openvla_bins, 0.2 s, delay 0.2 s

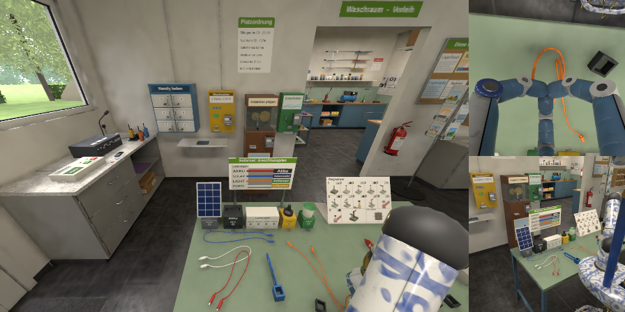R 459 538 598, -1 88 47, -91 -20 36, 0, tips 0 -8 133, 6 5 133, -8 3 133. Base. Camera 1608, 0 -90 -45

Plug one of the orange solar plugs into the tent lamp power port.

135 152 137 126 128 128 0 128 128 128 128 128 128 128 128 128 128 128 128
